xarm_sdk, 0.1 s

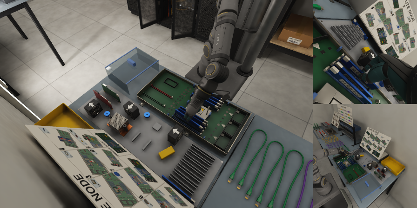R 468 110 46, 5 -14 -99, 100 -5 5, 0, tips 13 33 104, 14 46 105, 5 38 52. Base. Camera 823 269 684, -42 -40 -81, -63 77 -5
arm.set_servo_cartesian([468.3, 110.5, 45.9, 176.9, 7.9, 86.5])
arm.set_gripper_position(0)
arm.move_thumb(12.7, 33.3, 104.4)
arm.move_index(13.7, 46.1, 105.5)
arm.move_middle(5.5, 37.9, 52.5)
base.move(0.0, 0.0, 0.0)

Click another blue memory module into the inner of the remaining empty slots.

arm.set_servo_cartesian([468.0, 111.2, 43.7, 176.8, 8.0, 87.2])
arm.move_thumb(13.9, 40.0, 102.1)
arm.move_index(14.6, 39.1, 102.9)
arm.move_middle(5.5, 37.9, 52.3)
base.move(0.0, 0.1, 0.0)
